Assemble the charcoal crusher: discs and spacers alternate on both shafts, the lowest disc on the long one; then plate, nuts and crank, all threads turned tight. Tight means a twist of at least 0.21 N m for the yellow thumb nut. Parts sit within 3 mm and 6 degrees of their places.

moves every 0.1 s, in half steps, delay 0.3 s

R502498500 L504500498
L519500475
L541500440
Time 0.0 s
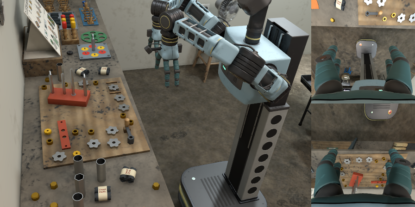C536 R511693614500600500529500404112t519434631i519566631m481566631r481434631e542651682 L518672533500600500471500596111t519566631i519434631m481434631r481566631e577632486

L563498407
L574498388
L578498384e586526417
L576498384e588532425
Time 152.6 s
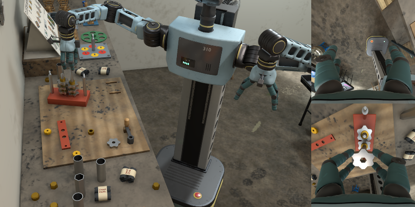C536 R410708603500600499504501600040t519473630i519528631m481529631r481471631e453665665 L597672498500600500408500540111t519566631i519434631m481434631r481566631e659648529

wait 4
R504496500
hold
hold
Ri501477493m501476493r501523493
Ri501477493m501476493r501523493
Ri501477493m501476493r501523493
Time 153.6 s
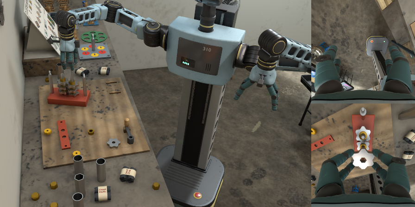C536 R410708603500600500505500600040t519473630i519528631m481529631r481471631e453665665 L597672498500600500408500540111t519566631i519434631m481434631r481566631e659648529

R502500502i501477493m501476493r501523493
R504504502i501477493m501476493r501523493
R504512502i501477493m501476493r501523493
R504518500t499513497i501477493m501476493r501523493
R504528500i501477493m501476493r501523493
R504544500i502477493m502476493r502523493
R502562502i502477493m502476493r502523493
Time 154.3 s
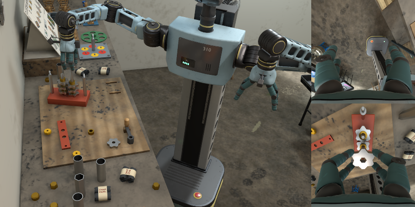C536 R410709603500600500505500600040t519473630i519528631m481529631r481471631e453665665 L597672498500600500408500540111t519566631i519434631m481434631r481566631e659648529

R502574502i502477493m502476493r502523493e502508504
R502574502i502477493m502476493r502523493
R502556502i502477493m502476493r502523493
R502532502t500510497i501483495m501482495r501518495
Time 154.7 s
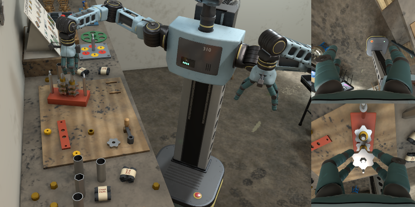C536 R410716603500600500505500600040t519472631i519528631m481529631r481471631e454665666 L597672498500600500408500540111t519566631i519434631m481434631r481566631e659648529

R502512502t500504499i500494499m500494499r500506499
Rt500499500i500501500m500501500r500499500
Rt500497500i500503500m500503500r500497500
Rt500495500i500505500m500505500r500495500
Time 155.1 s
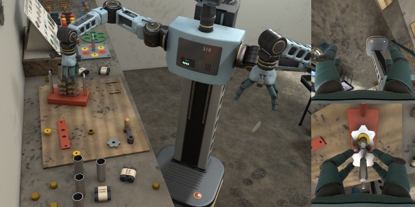C536 R410727603501600500505500600040t519472631i519528631m481529631r481471631e454666666 L597672498500600500408500540111t519566631i519434631m481434631r481566631e659648529

R502498500t500494500i500505500m500505500r500495500
hold
Rm500501500r500498500
hold
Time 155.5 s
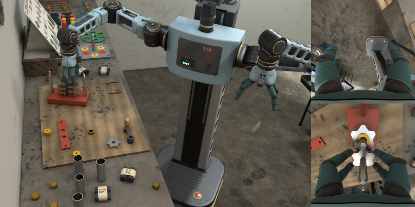C536 R410727603500600500505500600047t519469631i519531631m481533631r481468631e454666666 L597672498500600500408500540111t519566631i519434631m481434631r481566631e659648529

hold
R502452500t500512500i500488500m500488500r500512500
R506408498500500502500
R511380483t500512500i500488500m500488500r500512500
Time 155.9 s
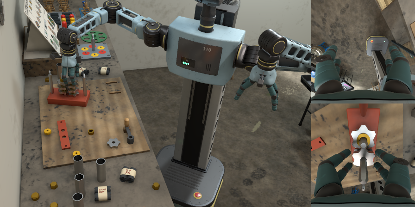C536 R410727603500600500505500600054t519465631i519535631m481536631r481465631e454666666 L597672498500600500408500540111t519566631i519434631m481434631r481566631e659648529

R522390465t500508500i500492500m500491500r500509500
R533430438t500504499i500493498m500493498r500507498
R544476414t500503500i500496500m500495500r500505500
R549522399t500502500i500495499m500495499r500505499
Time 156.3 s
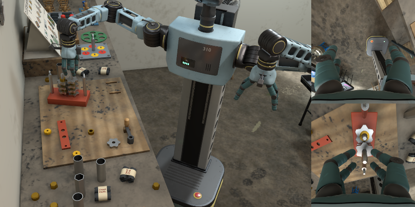C536 R411713602499600500505500600031t519477631i519524631m481524631r481476631e454665666 L597672498500600500408500540111t519566631i519434631m481434631r481566631e659648529

R553554395t500507498i500488496m500488496r500512496
R553572397t500501500i500498500m500497500r500503500
R555580397t500506498i500491497m500491497r500509497
R555582397t500499501i500501501m500501501r500499501
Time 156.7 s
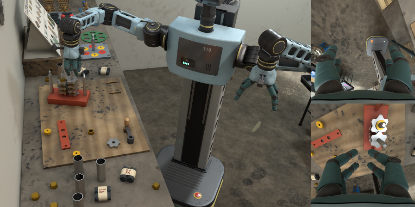C536 R418710587499600500505500600021t519481630i519518630m481518631r481483631e448666658 L597672498500600500408500540111t519566631i519434631m481434631r481566631e659648529

R553582397t500505499i500493498m500493498r500507498
R553584397t500497502i500506503m500506503r500494503
R551582397m500506502r500494502
R551582399e483538403
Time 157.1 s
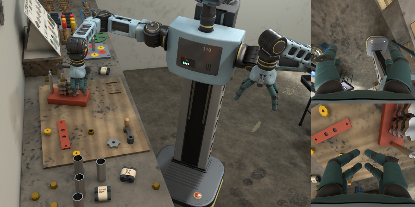C536 R427723570500600501505499600010t519485630i519511629m481511629r481489629e442670647 L597672498500600500408500540111t519566631i519434631m481434631r481566631e659648529

R549576403r500496501e491538404
R540562420
R531546442
R516528467
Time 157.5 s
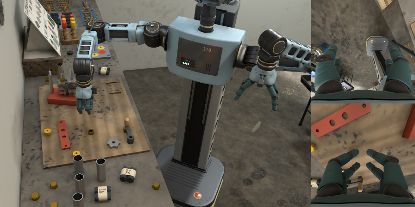C536 R435738553500600501505499600017t519483631i519516631m481516631r481484631e438678631 L597672498500600500408500540111t519566631i519434631m481434631r481566631e659648529

R507514486
R502504496498502500500
hold
hold
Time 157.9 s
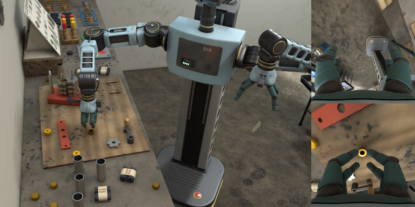C536 R440745543500600501505499600018t519483631i519517631m481517631r481483631e438682619 L597672498500600500408500540111t519566631i519434631m481434631r481566631e660648529

R502498502
hold
hold
hold
hold
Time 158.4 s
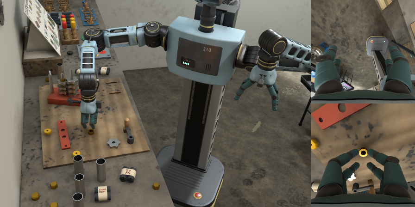C536 R440746542500600500506500600018t519483631i519517631m481517631r481483631e438683619 L597672498500600500408500540111t519566631i519434631m481434631r481566631e660648529

hold
R500500502
R498500502
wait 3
R500522504
R500544504500498500500
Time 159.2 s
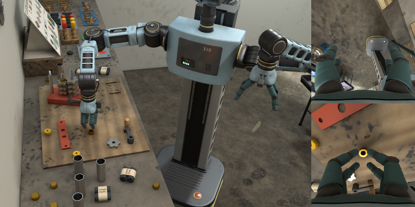C536 R440746542500600500506500600018t519483631i519517631m481517631r481483631e438683619 L597672498500600500408500540111t519566631i519434631m481434631r481566631e660648529

R500554504
R500548502t500505500i500494500m500496500r500505500
R502532502
R502520502t500505500m500496500r500505500
Rt500505500i500494500m500496500r500505500
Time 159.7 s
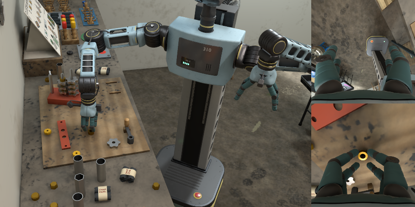C536 R440751543500600500505500600018t519483631i519517631m481517631r481483631e438684618 L597672498500600500408500540111t519566631i519434631m481434631r481566631e660648529

Rt500505500i500494500m500496500r500505500
R500500502t500505500i500494500m500496500r500505500
Rt500505500i500495500m500495500r500499500
Rt500504500i500499500m500495500r500498500
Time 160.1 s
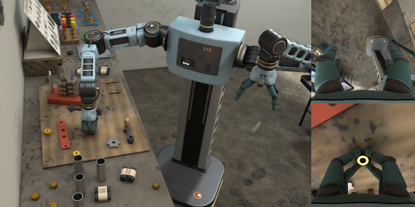C536 R440756543500600500505500600006t519489631i519511631m481512631r481488631e438686618 L597672498500600500408500540111t519566631i519434631m481434631r481566631e660648529

Rm500495500
Rt500504498i500494497m500497498r500506498
Rt500509496i500486494m500490495r500514495
Rt500513493i500479489m500484491r500521490
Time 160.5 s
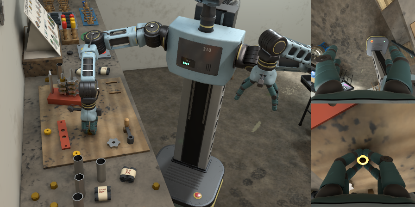C536 R440756543500600500505500600000t519493632i519507632m481508631r481490631e438686618 L597672498500600500408500540111t519566631i519434631m481434631r481566631e660648529

R500494504t500514493i500478488m500483491r500519490
R491466524
R479434549t499511494m500486492r500515492
R466414576
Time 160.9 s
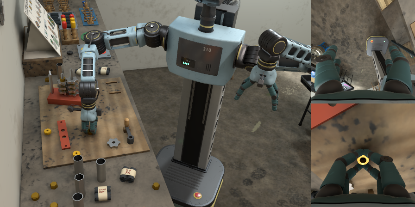C536 R440756543500600500505500600000t519495631i519506632m481505630r481494630e438686618 L597672498500600500408500540111t519566631i519434631m481434631r481566631e660648529

R459410592
R455412600
R453414603
R453416603
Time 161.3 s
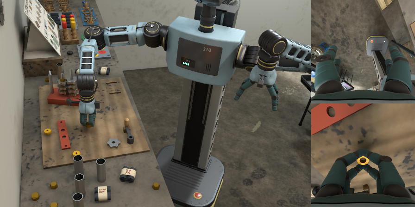C536 R437748549499600500505500600000t519497630i519503631m481503629r481497629e438681625 L597672498500600500408500540111t519566631i519434631m481434631r481566631e660648529

R453416605
R453414605
R451414605502502498500
R451416605e538478566
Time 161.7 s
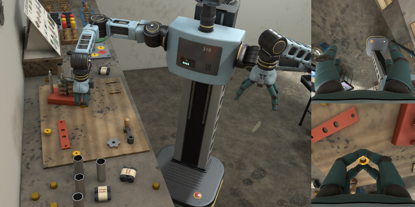C536 R429734566499600499505501600000t519497630i519504631m481503629r481497629e440673642 L597672498500600500408500540111t519566631i519434631m481434631r481566631e659648529

R453418605e537484558
R453428603e537492554
R455438599e532488542
R464458582e528492535
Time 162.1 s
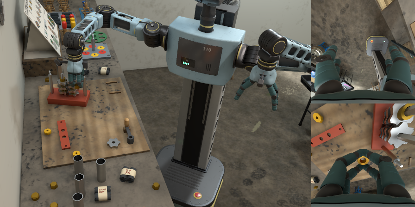C536 R420719583500600499505501600000t519497630i519504631m481503629r481497629e446667655 L597672498500600500408500540111t519566631i519434631m481434631r481566631e659648529

R475474559
R486488535
hold
hold
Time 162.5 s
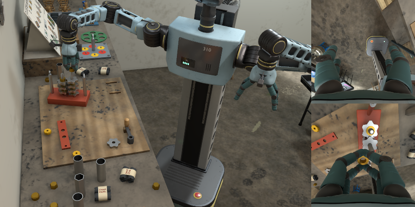C536 R412709599501600499506501600000t519497630i519504631m481503629r481497629e452665664 L597672498500600500408500540111t519566631i519434631m481434631r481566631e659648529

hold
R502498502
hold
hold
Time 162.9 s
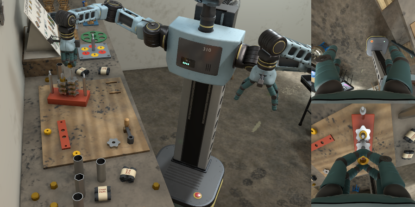C536 R410707603501600500506500600000t519497630i519504631m481503629r481497629e453665665 L597672498500600500408500540111t519566631i519434631m481434631r481566631e659648529

R504508502500500504500
R504518502500500506500
R504526502
R504530502
R502540502
R502552502
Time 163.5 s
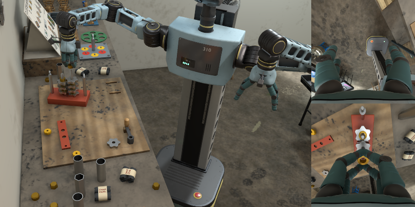C536 R410709603498600500505500600000t519497630i519504631m481503629r481497629e454665666 L597672498500600500408500540111t519566631i519434631m481434631r481566631e659648529

R502560502
R502560502
R502544502
R502526500t499510495
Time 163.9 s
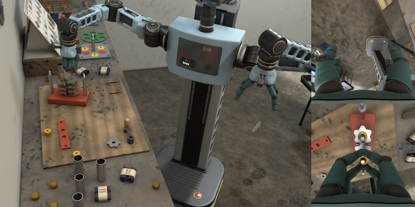C536 R410717603498600500506500600000t519497630i519504631m481503629r481497630e455664666 L597672498500600500408500540111t519566631i519434631m481434631r481566631e659648529

Rt499505497i500488493m500492496r500509495
R502504500t499494500i500502498m500504500r500497499
R502500502t499488501i500511500m500512502r500488501
Rt500487501i500514501m500514502r500486502
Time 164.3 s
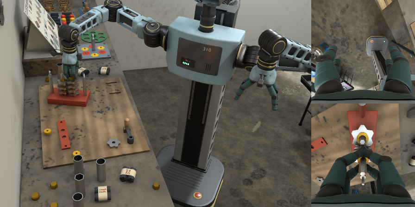C536 R410724603498600500506500600000t519497630i519504631m481503629r481497630e455664666 L597672498500600500408500540111t519566631i519434631m481434631r481566631e659648529

Rt500488501i500514501m500514502r500487502
Rt500495501i500507501m500506501r500494501
Rt500499500i500502500m500501500r500498500
Ri500499500m500499500r500501500
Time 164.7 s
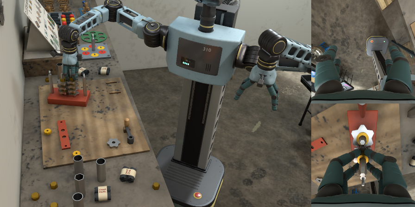C536 R410724604498600500506500600011t519486630i519513631m481513631r481487630e455664666 L597672498500600500408500540111t519566631i519434631m481434631r481566631e659648529

hold
Rt500501500
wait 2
R502456500500500498500t500487500i500513500m500513500r500487500e496506496
R502412498500500496500t500482500i500518500m500518500r500482500e494506494
R508384492t500484500e489504489
R517390479500498498500r500490500e483504481
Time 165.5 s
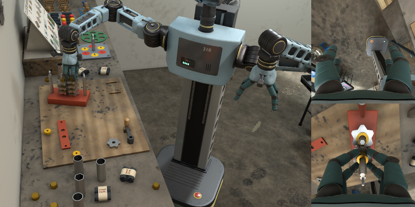C536 R410724604498600500506500600017t519484631i519516631m481516631r481484631e455664666 L597672498500600500408500540111t519566631i519434631m481434631r481566631e659648529

R536424456500496498500e477506473
R551464433500494500500e472510467
R562506417500494500500
R567532408500492500500
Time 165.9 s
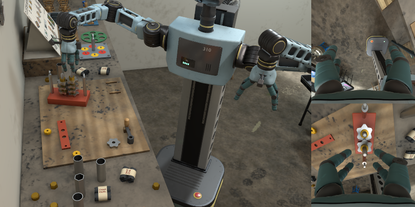C536 R412707601500600500505500600051t519466631i519533631m481533631r481467631e454665665 L597672498500600500408500540111t519566631i519434631m481434631r481566631e659648529

R571550406500492498500
R573556406500492498500
R573558404500492498500
R571558404498492500500
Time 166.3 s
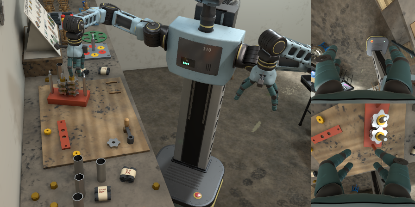C536 R422708587499600500501500600053t519466631i519534631m481534631r481466631e449666659 L597672498500600500408500540111t519566631i519434631m481434631r481566631e659648529

R571560404498492500500
R571560404498492500500
R573560404
R571558404498492500500
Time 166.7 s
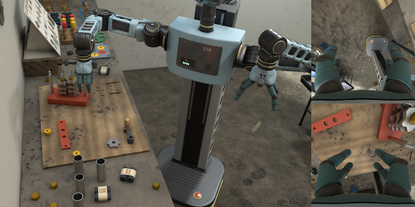C536 R434718571500600501496499600053t519466631i519534631m481534631r481466631e442670648 L597672498500600500408500540111t519566631i519434631m481434631r481566631e659648529

R571558404498492500500
R571558406498492500500
R571560406498492500500e502538394
R571558406498492500500
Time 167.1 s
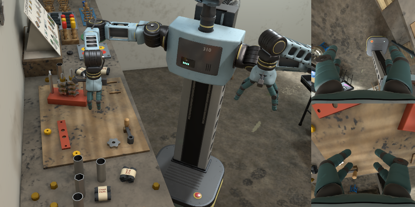C536 R446728555500600501492499600053t519466631i519534631m481534631r481466631e438676632 L597672498500600500408500540111t519566631i519434631m481434631r481566631e659648529

R567556408
R564552415498494500500
R550542431498494500500
R536530452
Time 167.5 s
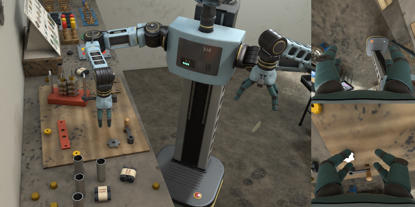C536 R458738539500600501487499599053t519466631i519534631m481534631r481466631e438683614 L597672498500600500408500540111t519566631i519434631m481434631r481566631e659649529

R519516473
L500498504
R502502498
hold
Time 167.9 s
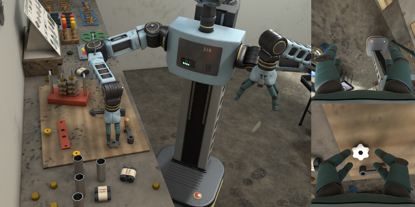C536 R467745527500600501485499599053t519466631i519534631m481534631r481466631e442688600 L597672498500600500408500540111t519566631i519434631m481434631r481566631e659649529

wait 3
R498522502
R498544502
R498556502
R500548502498500500500t500505500i500495500m500495500r500505500
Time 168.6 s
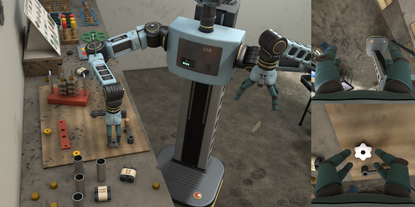C536 R467746526500600500484500599053t519466631i519534631m481534631r481466631e443689599 L597672498500600500408500540111t519566631i519434631m481434631r481566631e659649529

R500532502
R500518502t500505500i500495500m500495500r500505500
Rt500505500i500495500m500499500r500501500
Rt500501500i500499500m500499500r500501500
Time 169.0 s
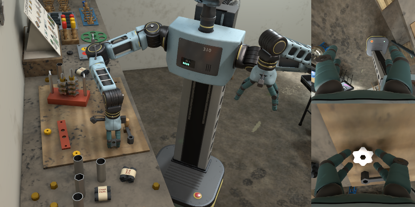C536 R467754526500600501484499599051t519466631i519534631m481534631r481466631e444692599 L597672498500600500408500540111t519566631i519434631m481434631r481566631e659649529

Rt500506499i500491498m500490498r500510498
Rt500511497i500482495m500480495r500519495
Rt500515496i500476493m500475493r500525493
hold
hold
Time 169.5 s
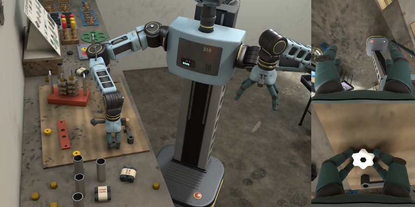C536 R467756526500600500485500599042t519471631i519529631m481530631r481470631e444692599 L597672498500600500408500540111t519566631i519434631m481434631r481566631e659649529

R483472523500502500500
R464446546500504500500
R442428569500506500500
R430428584500506500500
R425432590500506500500
R423434594502506500500
